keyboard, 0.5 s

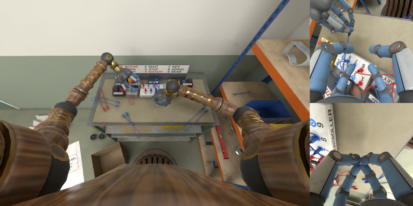R 28 788 452, -27 95 16, -54 -1 -84, 7, tips 0 -17 177, 10 -2 173, -1 10 173, -18 3 177. L -145 701 539, 63 71 -33, -47 0 -88, 58, tips 0 39 179, 39 0 179, 0 -39 179, -39 0 179. Base. Head 0 60. Camera 919, 0 87 50, 100 0 0

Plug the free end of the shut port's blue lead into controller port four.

R> a77 r13 w38 i29 q36 j9 x7 thumb 0 2 0 ring 1 -1 0 L> x1
